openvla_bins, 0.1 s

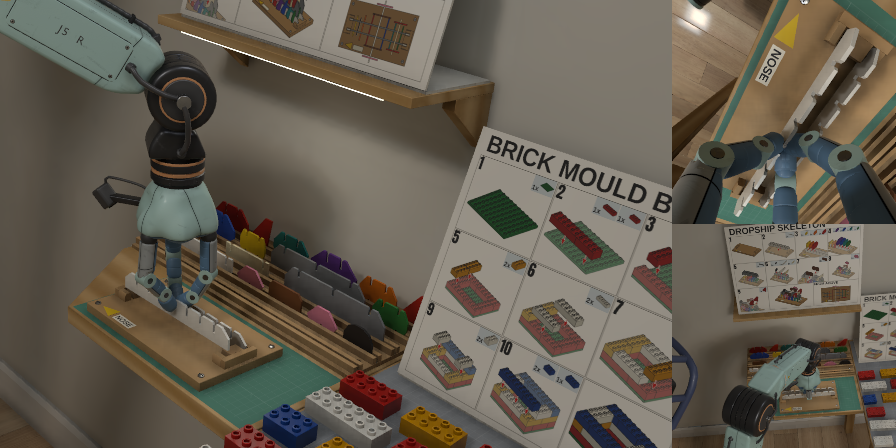R -188 87 1064, -8 92 39, 70 -23 68, 0, tips 0 -8 146, 5 4 146, -4 4 146. Base. Camera 1322, 10 -92 -39

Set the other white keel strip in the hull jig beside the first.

128 129 129 128 128 127 81 128 128 128 128 128 128 128 128 128 128 128 128
